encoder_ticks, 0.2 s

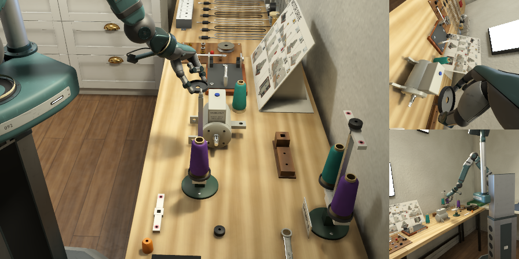R joints -60 26 129 -22 -46, 327 438 243, 52 5 -85, -9 100 0, 35, tips 15 12 124, 15 80 125, 6 45 63. Torso joints 762. Base. Camera 914 -401 848, -46 65 -60, 81 58 0
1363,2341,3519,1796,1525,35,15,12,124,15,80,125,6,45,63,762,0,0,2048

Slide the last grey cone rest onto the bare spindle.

1432,2318,3548,1791,1523,20,16,24,123,16,68,124,6,45,63,762,0,0,2048
